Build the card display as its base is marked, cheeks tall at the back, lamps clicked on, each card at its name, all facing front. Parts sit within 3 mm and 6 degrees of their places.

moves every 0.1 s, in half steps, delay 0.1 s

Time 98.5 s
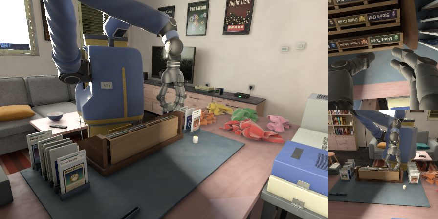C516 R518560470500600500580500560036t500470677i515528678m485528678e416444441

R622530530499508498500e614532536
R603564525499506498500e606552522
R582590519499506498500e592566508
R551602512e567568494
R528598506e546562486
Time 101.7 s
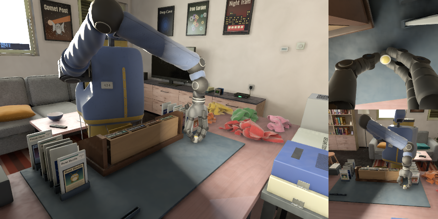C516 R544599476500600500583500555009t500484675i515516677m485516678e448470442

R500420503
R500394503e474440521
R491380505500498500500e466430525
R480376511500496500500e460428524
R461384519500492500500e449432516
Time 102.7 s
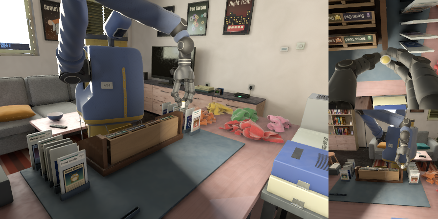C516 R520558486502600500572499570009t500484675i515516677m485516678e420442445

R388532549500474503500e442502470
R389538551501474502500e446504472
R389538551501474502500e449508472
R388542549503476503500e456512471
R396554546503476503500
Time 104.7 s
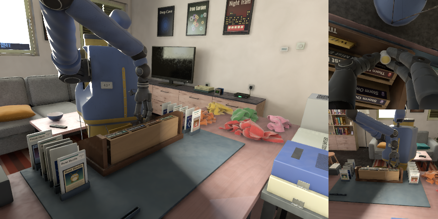C516 R476591504502600501544498590009t500484675i515516677m485516678e411456430

R501510502
R501510502
R501512502
R501512502
R501508502
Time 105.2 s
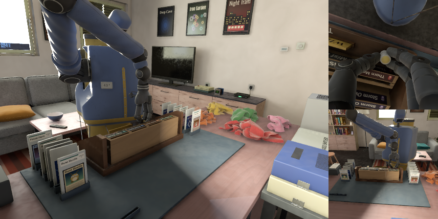C516 R476594504502600501544498590009t500484675i515516677m485516677e413458429

R501498502
hold
hold
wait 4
R501504502
R501508502
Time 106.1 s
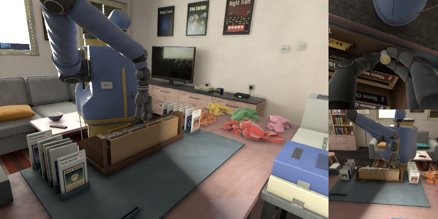C516 R477594504502600501544498590009t500484675i515516677m485516677e413458429

R501510502
R501512502
R501514502
Rt500531483i500474489m500474488
R501514502
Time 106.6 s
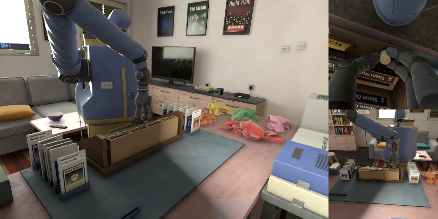C516 R476594504502600502544497590009t500484675i515516677m485516677e413459428

hold
hold
R501500502
hold
R501498502
R501492502
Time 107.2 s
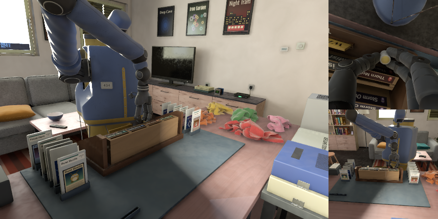C516 R476594504502600502544498590009t500484675i515516677m485516678e412459428

R501492502
hold
hold
R500498503500500500500
hold
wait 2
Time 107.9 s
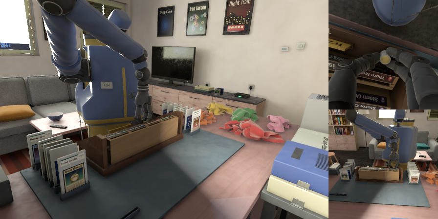C516 R476594504502600502544497590009t500484675i515516677m485516678e412459428

R501498502500500500500
hold
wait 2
Rt500523489i500481492m500481492
R501494502497500500500t500507497i500494498m500494498
R501492502t500499500i500501500m500501500
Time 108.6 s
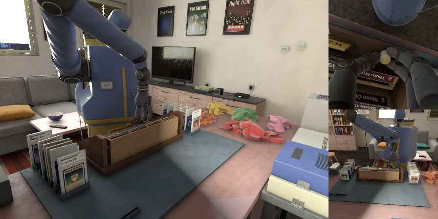C516 R476594504502600502544497590010t500483675i515516678m485516678e412459428

R501492502497500500500t500498500i500502500m500502500
R501494502t500497500i500503500m500503500
Rt500496499i500504499m500504499
Rt500494500i500505499m500505499
Rt500496501i500505500m500505500
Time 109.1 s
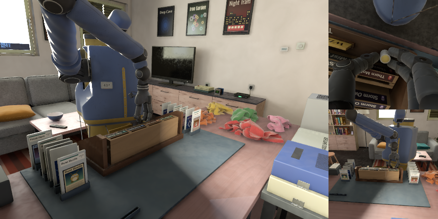C516 R477593504503600501544498590021t500478675i515522677m485521678e412458428

Rt500497501i500503500m500503500
Ri500501501
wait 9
R503498503
hold
hold
R500494503
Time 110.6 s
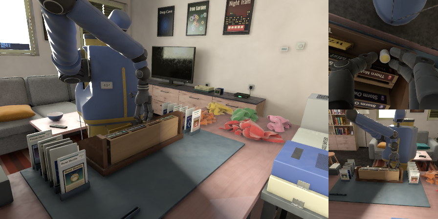C516 R477593504503600501544498590027t500475676i515524678m485524678e412458428

R500478503
R500458503t500503501i500495500m500497501
R496432498500498500500t500504501i500494500m500496501
R488416489500494500500t500504500m500496500e430450513
R468416467498484501500t500504499i500496499m500497499e400452504
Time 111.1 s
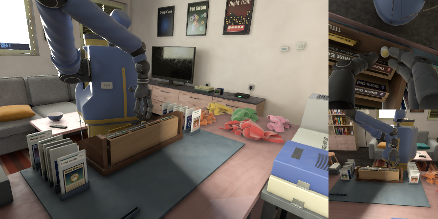C516 R475580503503600501543498590019t500479677i515520678m485521678e403450431

R446428443498474501500t500512496i500491497m500491497e373468492
R427450423498466501500t500501500i500499500m500498500e356490481
R418470412500462503500e351502479
R416480409500462503500i500504501e352512483
R417480410498462501500e354516492
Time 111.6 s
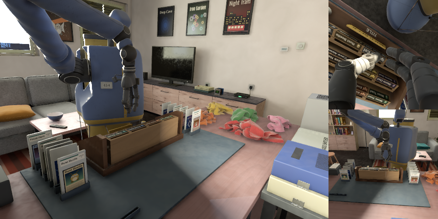C516 R457568483502600501515498599014t500481676i515517678m485518678e366447428

R415478412497460503500e358520497
R415478412497460503500e363522506
R414478410497460503500e365524512
R414480410497460503500e372528516
R416480409497460503500e380530520
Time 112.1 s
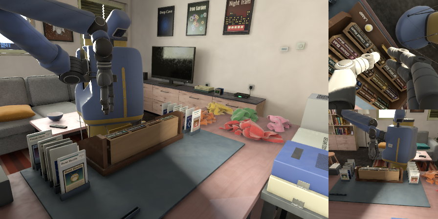C516 R434563459502600501479499598015t500481676i515518678m485518678e330453430

R417478410497460503500e388530524
R417478410497460503500e396532525
R416478409497460503500e405532528
R416480409497462503500e413532529
R416478409497462503500e420530529
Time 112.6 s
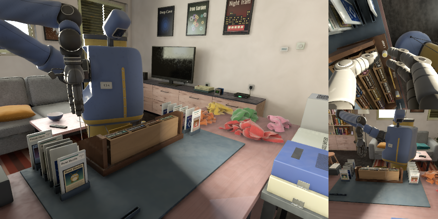C516 R412558435502600501446500584015t500481676i515518678m485518678e302462437

R417478410495462504500e432516534
R421482415495462504500e444496543
R435500432497468503500e461482544
R451520449497478503500e478474536
R473532470497488503500e493478523
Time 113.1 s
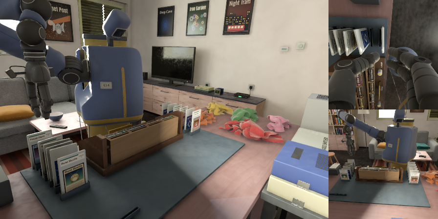C516 R393557416501600501424500565015t500481676i515518678m485518678e289461447

R489532486497494503500e501492507
R497520497e499502498
hold
hold
hold
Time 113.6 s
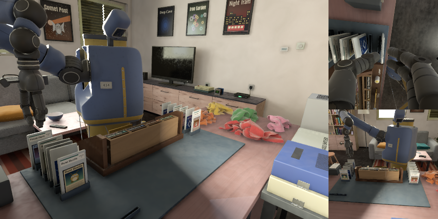C516 R392562413500600500422500563015t500481676i515518678m485518678e290460448

hold
hold
R503496503
hold
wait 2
R503516500
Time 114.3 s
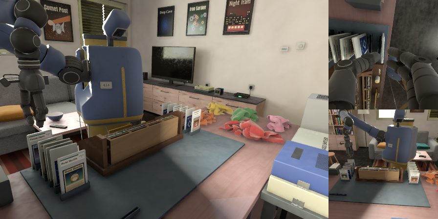C516 R392562414500600500422500563015t500481676i515518678m485518678e290459448

R504534499
R503544500
R503540500
R501534504
R501526504e495514494
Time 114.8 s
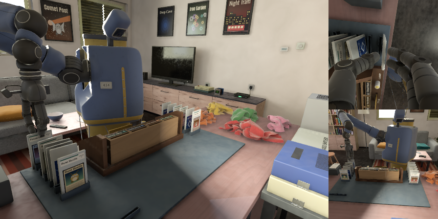C516 R392572413499600500422500563015t500481676i515518678m485518678e291464444

R501514504
hold
hold
R501496502t500504500i500496500m500496500
Rt500505500
Ri500496500m500495500
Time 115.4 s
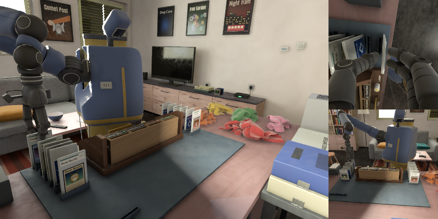C516 R392574413500600500422500563012t500482676i515517678m485517678e291464443

Rt500505500i500495500m500495500
Rt500505500m500495500
Rt500499500i500495500m500499500
Rt500503498i500498499m500497499
Rt500510495i500493496m500492496
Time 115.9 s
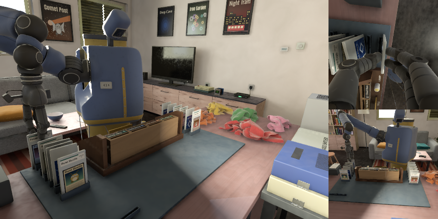C516 R392574413500600500422500563005t500485677i515512679m485513678e291464443

Rt500518492i500490495m500488495
Ri500489495m500488495
Ri500488495m500488495
hold
hold
R501474502
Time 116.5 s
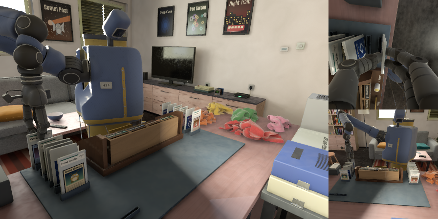C516 R392574413500600500422500563002t500488676i515512677m485512678e291464443

R501450502
R505422503500502500500e496472524
R511406507500508500500e504460527
R526396510498526501500e519450523
R544400513500544500500e534450514
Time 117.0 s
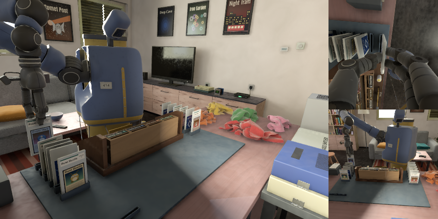C516 R395555414500600499428501569001t500488676i515512677m485512678e292455449

R562426519501562502500e550456498
R573456520501574502500e558466486
R577474522501580502500e558476479
R577476522502582499500e559464493
R576476524502582499500e558456505
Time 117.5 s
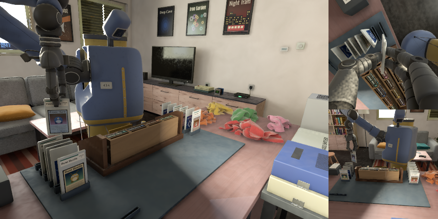C516 R413543418499600500484500599001t500488676i515512677m485512678e308444448

R577476525502580499500e558464499
R577476525500580497500e554482487
R576478524500582497500e552492481
R574478522500582497500e552494481
R577476522502580499500e555494482
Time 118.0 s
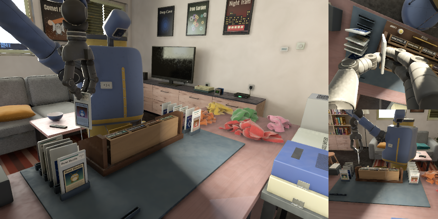C516 R433537424501600500554499584001t500488676i515512677m485512678e324437446

R579476524502580499500e556492483
R577478525500582497500e558474505
R576476524500582497500e556470512
R574474525500580497500e557482500
R576476524500580497500e558496489
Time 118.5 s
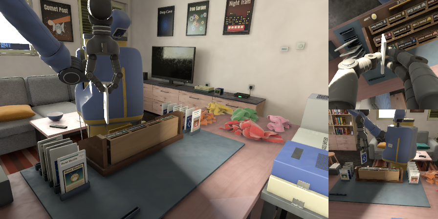C516 R453532430502600500596498527001t500488676i515512677m485512678e341431446

R577478522500582497500e561500486
R577478522500582497500e564498490
R576478524499580498500e565478514
R570486523499574498500e564478515
R563500524499566498500e557496500
